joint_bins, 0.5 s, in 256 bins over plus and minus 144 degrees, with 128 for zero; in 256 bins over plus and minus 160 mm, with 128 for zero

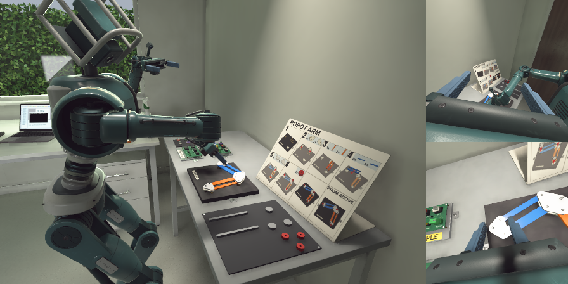R joints 85 -1 -108 89 -139 76 102, 512 81 56, 67 1 -74, 2 -100 0, 47. L joints 6 57 56 132 -56 71 -14, 305 278 453, 59 -81 -7, -81 -58 -12, 110. Torso joints 373. Base. Camera 170 -864 523, 28 89 -36, 96 -29 2

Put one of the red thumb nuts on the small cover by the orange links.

135 143 128 139 137 119 109 85 128 128 128 128 128 128 128 255 128 128 128 128
